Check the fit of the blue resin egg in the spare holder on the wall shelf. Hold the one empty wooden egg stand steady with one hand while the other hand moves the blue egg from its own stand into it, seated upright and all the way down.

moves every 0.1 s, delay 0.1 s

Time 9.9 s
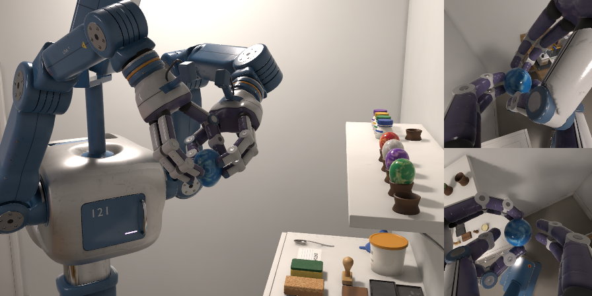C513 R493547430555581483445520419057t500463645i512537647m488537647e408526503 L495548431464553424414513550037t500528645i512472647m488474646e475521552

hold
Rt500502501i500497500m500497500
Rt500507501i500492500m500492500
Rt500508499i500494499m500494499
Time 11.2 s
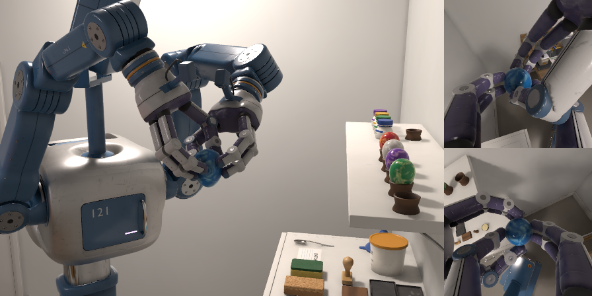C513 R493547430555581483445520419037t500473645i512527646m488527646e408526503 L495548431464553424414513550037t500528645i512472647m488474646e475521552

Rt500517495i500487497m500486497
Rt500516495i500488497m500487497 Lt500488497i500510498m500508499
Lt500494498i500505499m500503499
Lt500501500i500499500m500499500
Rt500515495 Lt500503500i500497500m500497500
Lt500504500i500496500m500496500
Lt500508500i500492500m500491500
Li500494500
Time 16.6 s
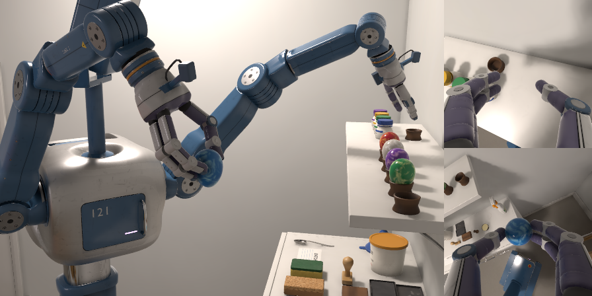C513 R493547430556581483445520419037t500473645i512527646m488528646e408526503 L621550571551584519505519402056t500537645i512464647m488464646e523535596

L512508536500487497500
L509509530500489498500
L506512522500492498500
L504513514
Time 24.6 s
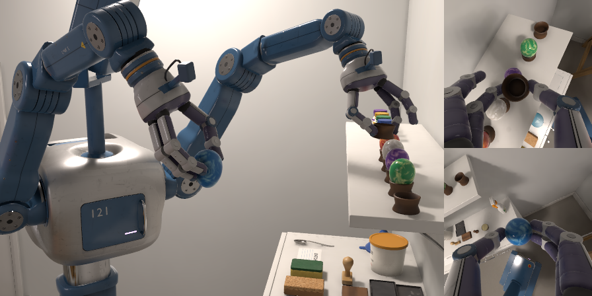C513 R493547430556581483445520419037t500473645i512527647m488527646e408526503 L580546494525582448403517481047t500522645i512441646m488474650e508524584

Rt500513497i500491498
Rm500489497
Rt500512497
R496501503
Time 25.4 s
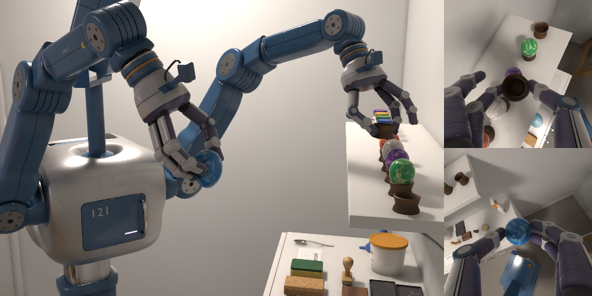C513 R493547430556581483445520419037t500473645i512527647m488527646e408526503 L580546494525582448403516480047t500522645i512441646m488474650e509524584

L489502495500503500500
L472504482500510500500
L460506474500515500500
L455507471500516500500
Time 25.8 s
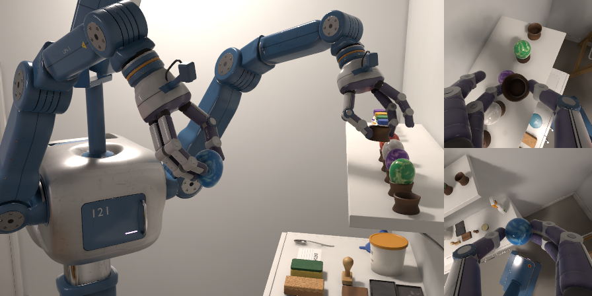C513 R493547430555581483445520419037t500473645i512527646m488528646e408526503 L575547490521582446402516487047t500522645i512441646m488474650e507523583

L454507473499516500500
L454507474499517500500
L454507476500517501500
L453508477500517501500
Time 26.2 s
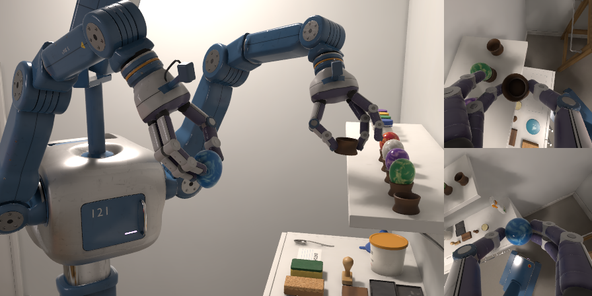C513 R493547430555581483445520419037t500473645i512527646m488528646e408526503 L555551477508582443402517511047t500522645i512441646m488474650e499520578

R497501505500499500500 L451508477499517501500
R494501507500496500500 L450507479499517500500
R493502510500494500500 L451507481499517500500
R492502513500491500500 L450507481499517501500
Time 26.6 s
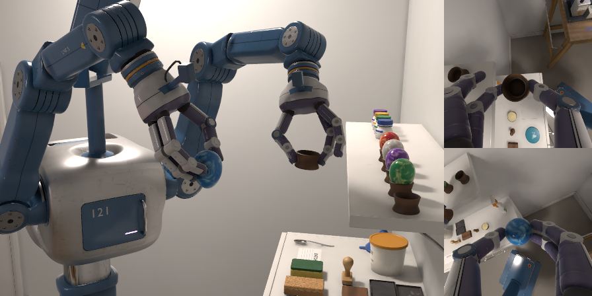C513 R492547431556582484447520417037t500473645i512527646m488528646e408525503 L534555467494582443408517535047t500522645i512441646m488474650e490518572

R490503516500489500500 L451508482500517501500
R487505518500487499500 L454508483500516501500
R485507520500484499500 L457508485499514501500
R484507522500483500500 L462507487499512501500
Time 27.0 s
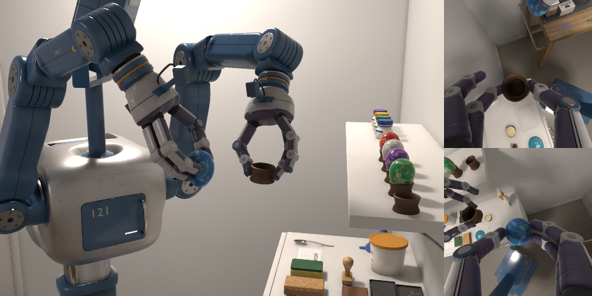C513 R488549437558581495464520409037t500473645i512527646m488528646e403522508 L511559457479582447420517558047t500522645i512441646m488474650e478518562

R490503521500484500500 L469505490499509501500
R500497518500485500500 L475504493500508501500
R509493516500485501500 L482503496500506501500
R516492513500487501500
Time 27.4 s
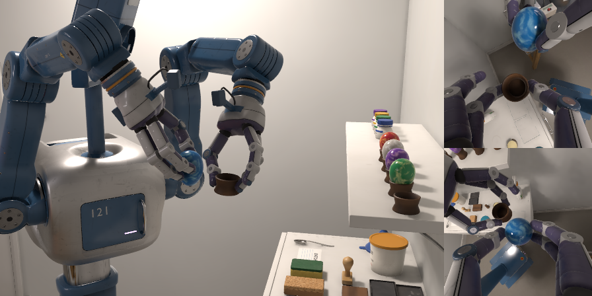C513 R485550444558581507484520403037t500473645i512527646m488528646e402521508 L500561453472582450428517567047t500522645i512441646m488474650e474519558

R517495513501490500500 L498500501
R515500515501493500500
R512503515500496499500
R508504514
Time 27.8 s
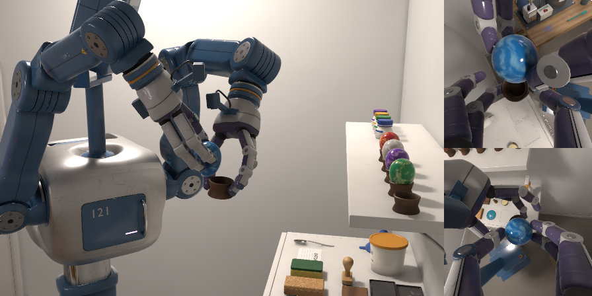C513 R494548449555582517500520402037t500473645i512527646m488528646e409526503 L498562452471581450429516568047t500522645i512441646m488474650e473519557

R503504511
hold
hold
hold
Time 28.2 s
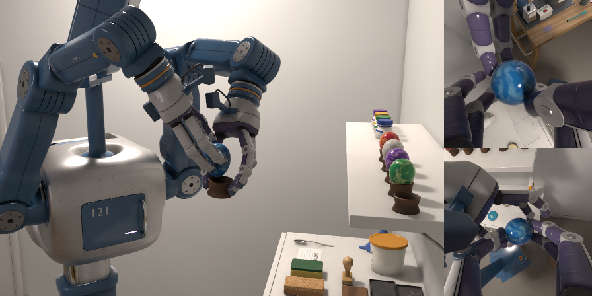C513 R496549452556581517500520402037t500473645i512527646m488528646e410526505 L498561452471581450429516568047t500522645i512441646m488474650e473519557

R499501503500499500500 L499499502500501499500
R500503503501498501500 L499499503499501498500
R501504503502498501500 L498500503499502498500
R501505502502498500500 L498500502499502497500
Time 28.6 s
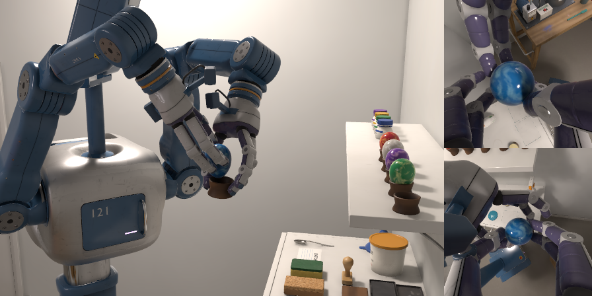C513 R497550452555581518502521402037t500473645i512527646m488528646e411527504 L498561452471582450430518569047t500522645i512441646m488474650e473519557

R500506502502497500500 L499500502499502497500
R498506503502497500500 L498499502499503496500
R498506504 L498499502499502497500
R498505504 L498499503
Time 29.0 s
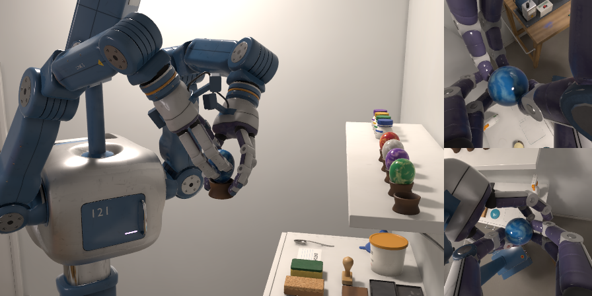C513 R498552451554581523505524403037t500473645i512527646m488528646e412529500 L498562452473582450433522571047t500522645i512441646m488474650e472519557

R498504505500499500500
R497504505
R497504504
hold
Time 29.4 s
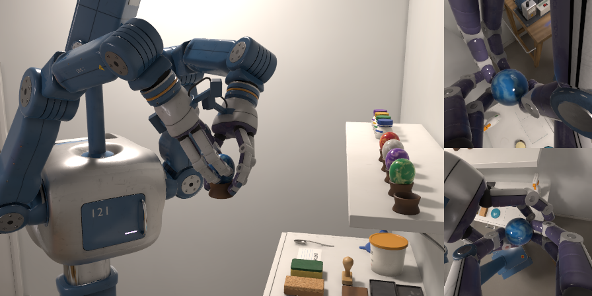C513 R498554451554581524506524403037t500473645i512527646m488528646e412528501 L498562452474582449434523571047t500522645i512441646m488474650e472519558

hold
hold
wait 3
R498501504
hold
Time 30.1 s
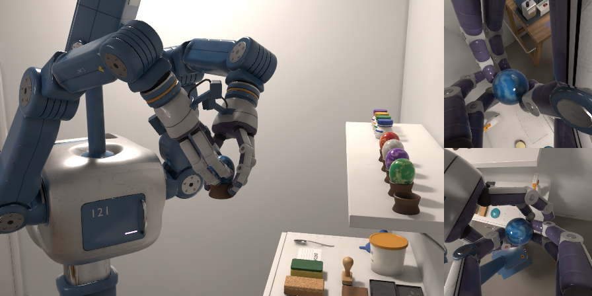C513 R498555451554581524506524403037t500473645i512527646m488528646e412528501 L498562452474582449434523571047t500522645i512441646m488474650e472519558

hold
Rt500509498i500494499m500493499
Rt500503500i500498500m500497500
Rt500499500i500501500m500501500
Rt500497500i500503500m500503500
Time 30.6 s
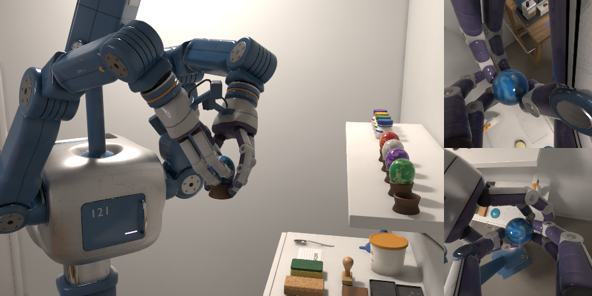C513 R498555451554581524506524403039t500472646i512528647m488528647e412528501 L498562452474582449434523571047t500522645i512441646m488474650e472519558

Rt500495500i500505500m500505500
hold
Rt500497500m500502500
hold
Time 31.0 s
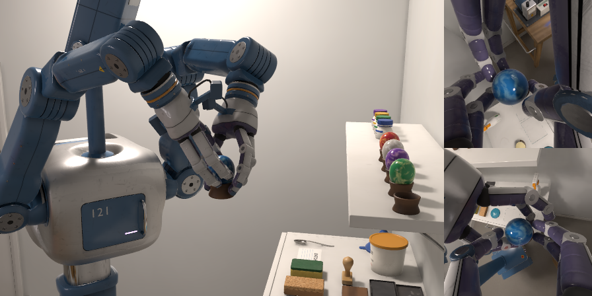C513 R498555451554581524506524403048t500467646i512532647m488532647e412528501 L498562452474582449434523571047t500522645i512441646m488474650e472519558

R497499504
R494494503
R490489502
R484483502
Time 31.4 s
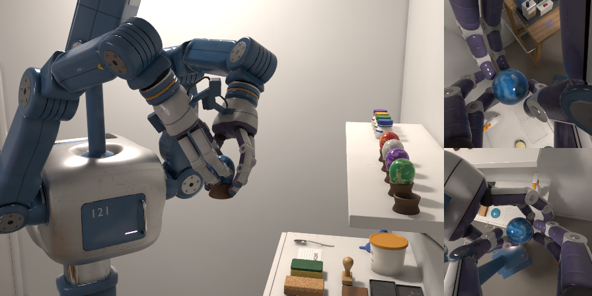C513 R497552451554581524506524403048t500467646i512532647m488532647e411528500 L498562452474582449434523571047t500522645i512441646m488474650e472519558

R478479503
R472476505
R467475506 L499498503
R467478508 L505498504500498500500
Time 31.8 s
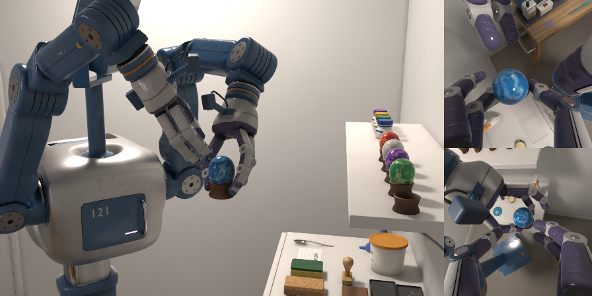C513 R488543451554581524506524403048t500467646i512532647m488532647e407526500 L498562452474582449434523571047t500522645i512441646m488474650e472519558

R471482508 L513497506500495500500
R475485508 L521495509500492501500
R480489508 L527494511499490501500
R489494507 L534492514499488500500
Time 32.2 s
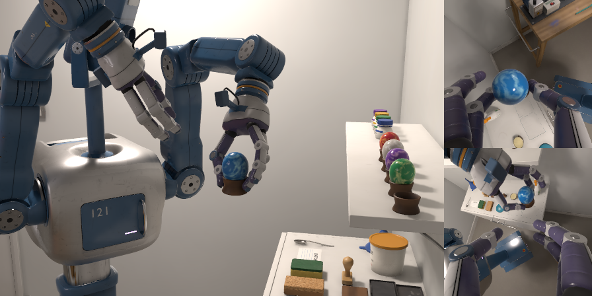C513 R476535453554581524506524403048t500467646i512532647m488532647e399522503 L506560454477582447427522565047t500522645i512441646m488474650e475518560

R495499505 L539491517500486500500
R498501503 L542491518500484500500
L544491519500482500500
L544491520499482500500
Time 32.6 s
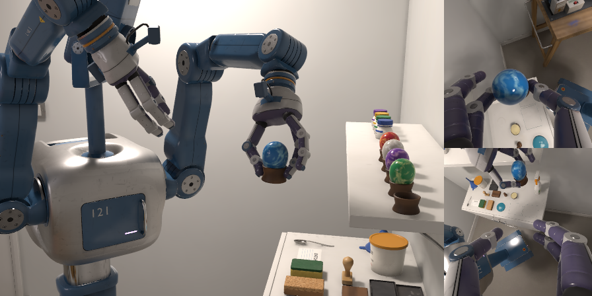C513 R475534453554581524506524403048t500467646i512532647m488532647e398521503 L524557460488581443415521548047t500522645i512441646m488474650e484518566

L542491521499482500500
L542490523500481500500
L542491524500481500500
L541492524500482500500
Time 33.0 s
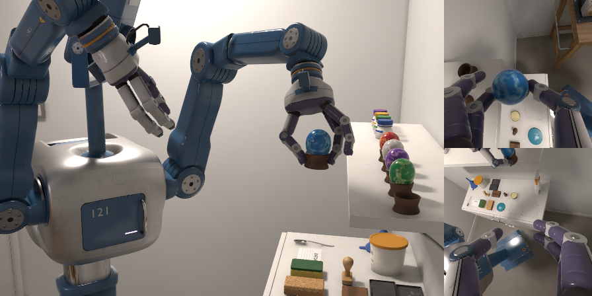C513 R475534454554581524506524403048t500467646i512532647m488532647e398521503 L544554469503581441405520523047t500522645i512441646m488474650e492518573

L541492525500482500500
L541492527501482500500
L539492528501482499500
L539492530500482499500
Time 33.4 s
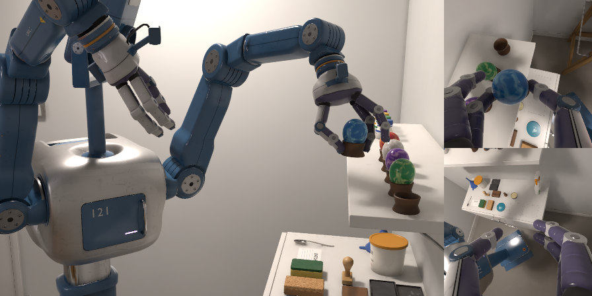C513 R475534453554581524506524403048t500467646i512532647m488532647e398521503 L565550480519581445402519494047t500522645i512441646m488474650e501521579

L538491531500483500500
L537492533500483500500
L533494531501484500500
L519496520501490500500
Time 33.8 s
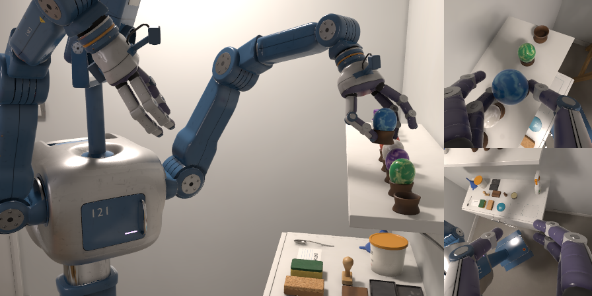C513 R475534453554581524506524403048t500467646i512532647m488532647e398521503 L580548491530581449405518473047t500522645i512441646m488474650e506523582

L505498508501496499500
hold
L497499502
hold
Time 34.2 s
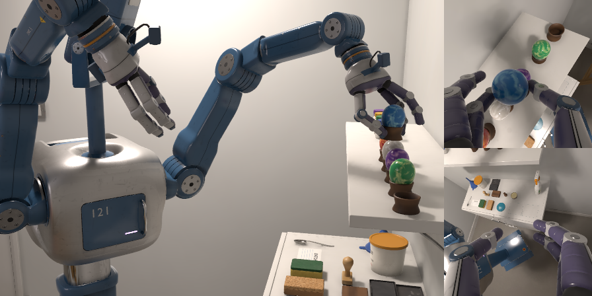C513 R475534453554581524506524403048t500467646i512532647m488532647e398521503 L584547494533581452407519468047t500522645i512441646m488474650e508524582

hold
hold
L499499504
hold
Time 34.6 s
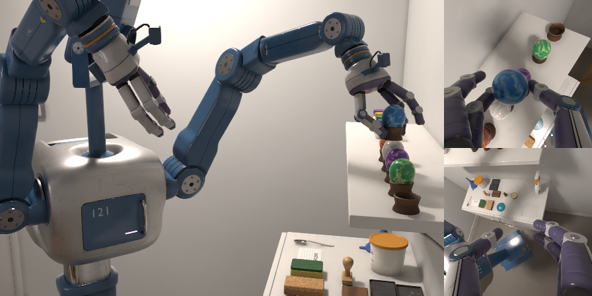C513 R475534453554581524506524403048t500467646i512532647m488532647e398521503 L584547494533581452407519468047t500522645i512441646m488474650e508524582

hold
hold
hold
L513498517499493500500
L528496531499486501500
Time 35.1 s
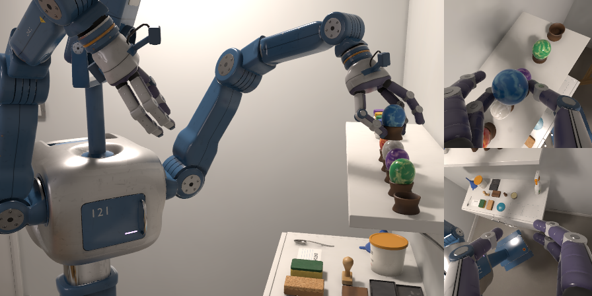C513 R475534453554581524506524403048t500467646i512532647m488532647e398521503 L585547495534581453408519467047t500522645i512441646m488474650e508524582

L534496538500483501500
L533498539501483501500
L530498540500482500500
L527499540500482500500
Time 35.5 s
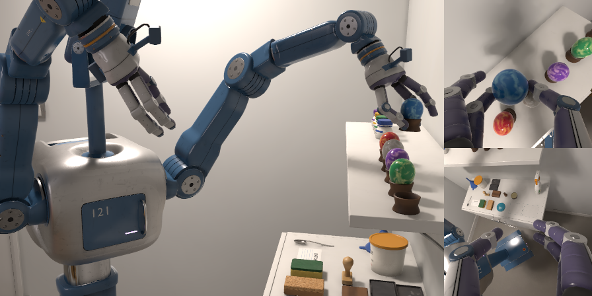C513 R475534453554581524506524403048t500467646i512532647m488532647e398521503 L602546512544582463420517442047t500522645i512441646m488474650e515528585

L524501542500482500500
L524503544501481500500
L521504544501481500500
L519507544501481500500
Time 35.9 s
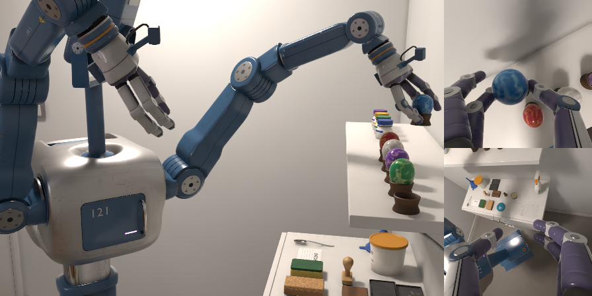C513 R475534454554581524506524403048t500467646i512532647m488532647e398521503 L614546529552582476438517423047t500522645i512441646m488474650e519531589

L516508543500481501500
L514508544500481501500
L512509544501481500500
L510510544501481500500
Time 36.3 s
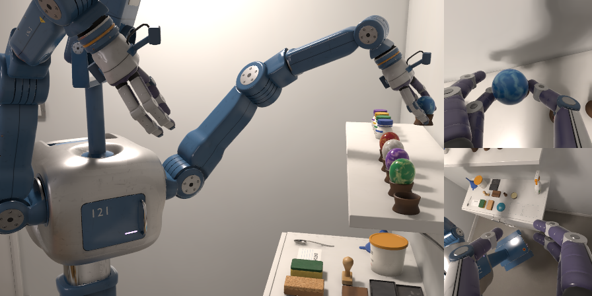C513 R475534453554581524506524403048t500467646i512532647m488532647e398521503 L622550547556583491461516409047t500522645i512441646m488474650e523535593

L509512544500480500500
L508513544500480501500
L507513543501481501500
L507513542501482500500
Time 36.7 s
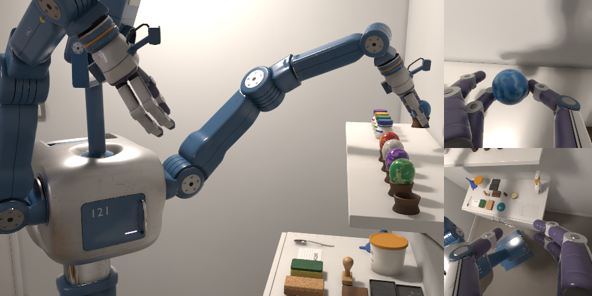C513 R475534454554581524506524403048t500467646i512532647m488532647e398521503 L628555565555583507488516402047t500522645i512441646m488474650e526539598

L505514540501482501500
L503514538501483501500
L502514534500485500500
L502513530500488500500
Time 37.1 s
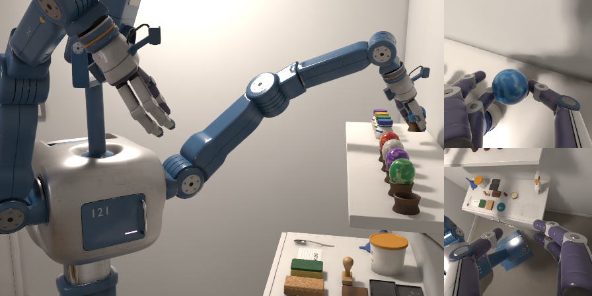C513 R475534453554581524506524403048t500467646i512532647m488532647e398521503 L632561580551583520512516402047t500522645i512441646m488474650e530543600

L501512526501490501500
L500513520501492500500
L498512512
L497510507500498500500
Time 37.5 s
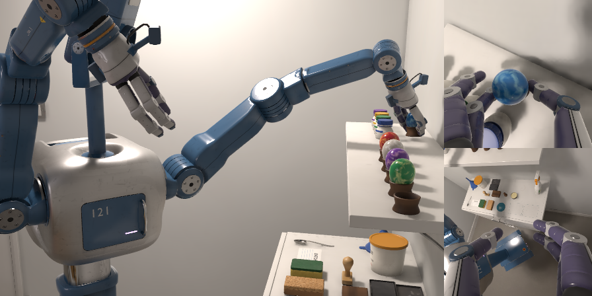C513 R475534453554581524506524403048t500467646i512532647m488532647e398521503 L634566588549583526523517404047t500522645i512441646m488474650e532546602

L496506505
hold
hold
hold
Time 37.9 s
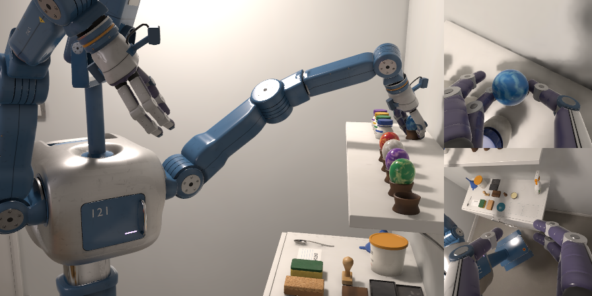C513 R475534453554581524506524403048t500467646i512532647m488532647e398521503 L635568589548584526524517404047t500522645i512441646m488474650e532547602

Lt500502501m500513497
Lt500501500m500504499
Li500499500m500499500
Lt500500499i500496500m500495500
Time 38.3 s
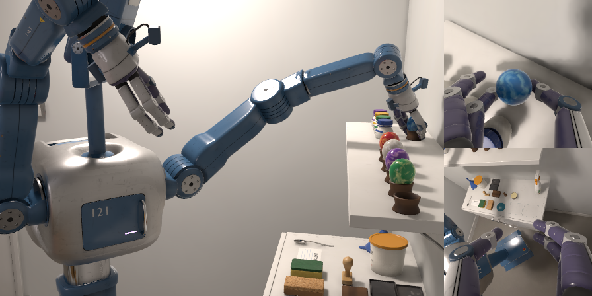C513 R475534454554581524506524403048t500467646i512532647m488532647e398521503 L635568589548584526524517404050t500525645i512441646m488475649e532547602

Lt500502499i500494500m500493500
Lt500521500i500489500m500477497
Li500495500m500481497
Lt500516500i500501500m500488497
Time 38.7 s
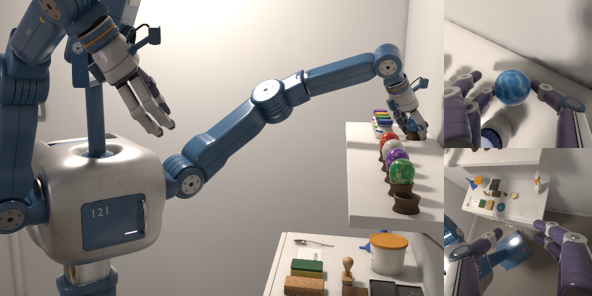C513 R475534453554581524506524403048t500467646i512532647m488532647e398521503 L635568589548584526524517404070t500534645i512433647m488462649e532547602

Lt500505500i500507500
Li500509500m500501499
Li500509500m500501500
Li500509500m500501500
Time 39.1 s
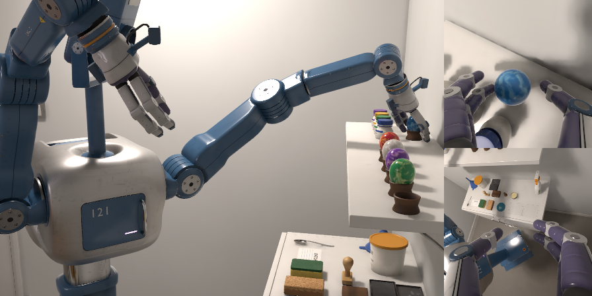C513 R475534453554581524506524403048t500467646i512532647m488532647e398521503 L635568589548584526524517404079t500544645i512441647m488456646e532547602

Li500510500
Li500510500
L494499504i500510500
L492495503
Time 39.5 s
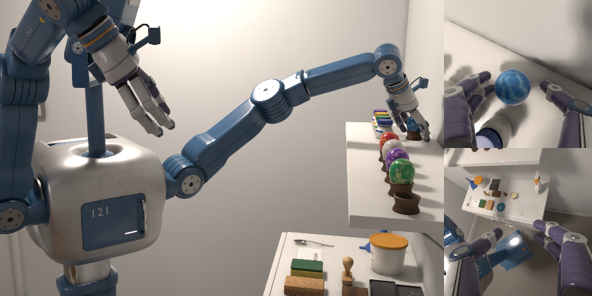C513 R475534453554581524506524403048t500467646i512532647m488532647e398521503 L635567589548584526524517404073t500544645i512452647m488456646e532547602

L489490502i500505500
L486484501
L482479500
L478474498501499500500
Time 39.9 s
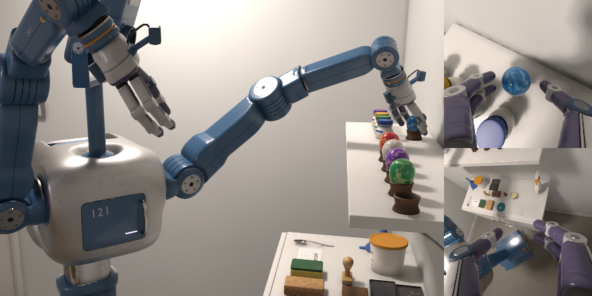C513 R475534453554581524506524403048t500467646i512532647m488532647e398521503 L631560588548583526524517404071t500544645i512457647m488456646e530543601

L477471497
L477473495501499500500
L478477494501499500500
L480482494501499500500
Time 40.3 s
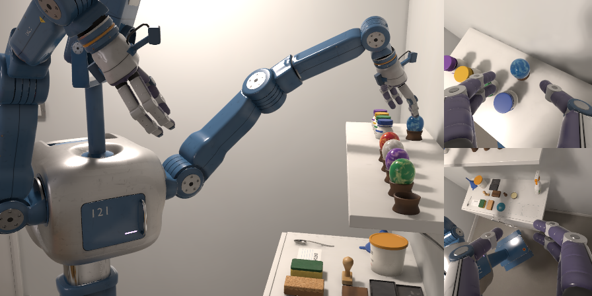C513 R475534453554581524506524403048t500467646i512532647m488532647e398521503 L624549585548583528525518405071t500544645i512457647m488456646e526539598

L483487495501499500500
L489494498501499500500
L494500501
hold
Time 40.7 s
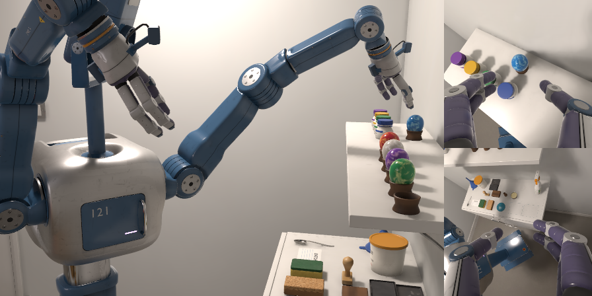C513 R475534453554581524506524403048t500467646i512532647m488532647e398521503 L619544582548582530526519405071t500544645i512457647m488456646e523536596

hold
hold
hold
hold
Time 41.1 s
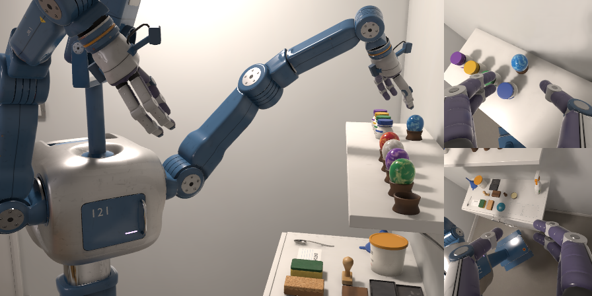C513 R475534453554581524506524403048t500467646i512532647m488532647e398521503 L619544582548582530526519405071t500544645i512457647m488456646e523536596

hold
hold
hold
hold
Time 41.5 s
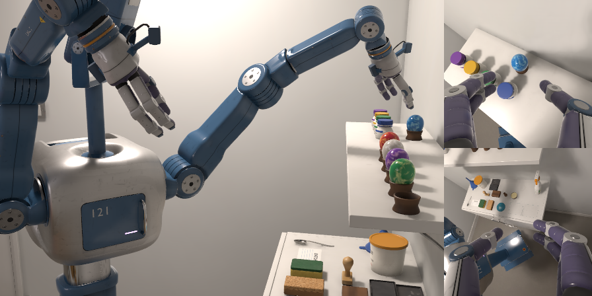C513 R475534453554581524506524403048t500467646i512532647m488532647e398521503 L619544582548582530526519405071t500544645i512457647m488456646e523536596

hold
hold
hold
hold
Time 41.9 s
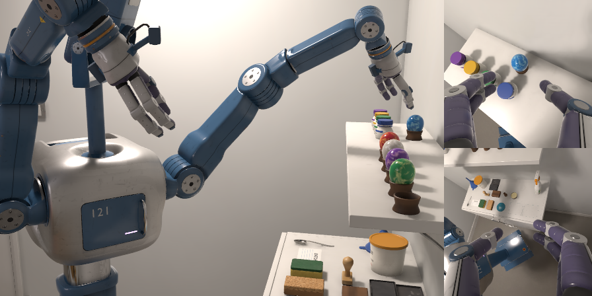C513 R475534453554581524506524403048t500467646i512532647m488532647e398521503 L619544582548582530526519405071t500544645i512457647m488456646e523536596

done
